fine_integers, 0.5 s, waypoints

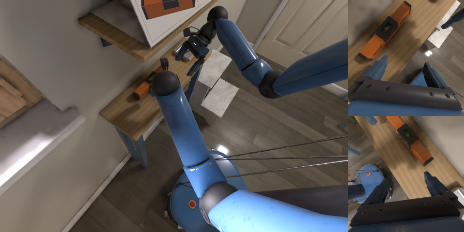R 551 -204 874, 17 47 -87, 94 -34 0, 94. L 505 -27 871, 29 -41 -87, -82 -57 -1, 94. Base. Camera 275 276 1394, 24 -42 -88, -76 -64 10
55087,-20365,87388,-22733,-15959,-6076,9400,50536,-2658,87109,25066,-13128,6718,9400,0,0,0

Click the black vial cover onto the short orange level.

done
